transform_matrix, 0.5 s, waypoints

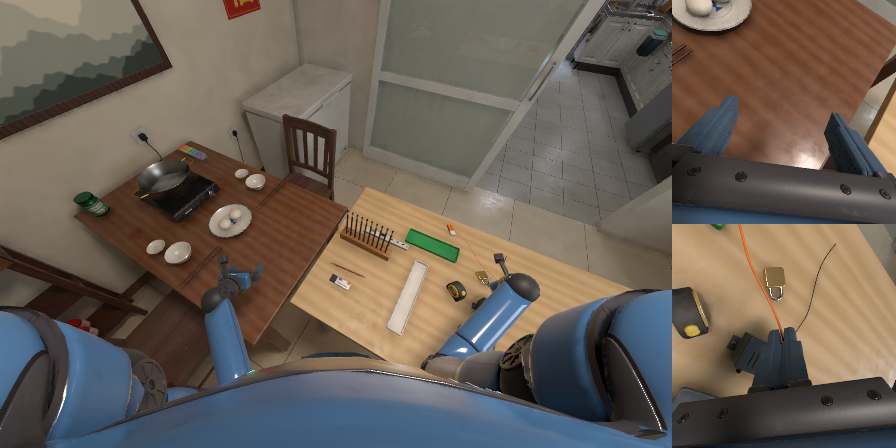R 368 -591 161, 33 -42 -84, 20 -84 50, 4. L 462 322 147, 74 -2 -68, -1 -100 2, 94. Base. Camera 102 -2 931, 58 -2 -82, -3 -100 0
right matrix: 0.924 0.196 0.328 0.368 0.329 -0.844 -0.423 -0.591 0.193 0.499 -0.845 0.161; gripper: 0.004
left matrix: 0.676 -0.014 0.737 0.462 0.002 -1.000 -0.021 0.322 0.737 0.016 -0.676 0.147; gripper: 0.094
base: 0.000 0.000 0.000

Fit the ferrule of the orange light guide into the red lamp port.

right matrix: 0.934 -0.334 0.129 0.392 -0.310 -0.934 -0.178 -0.612 0.180 0.126 -0.976 0.095; gripper: 0.000
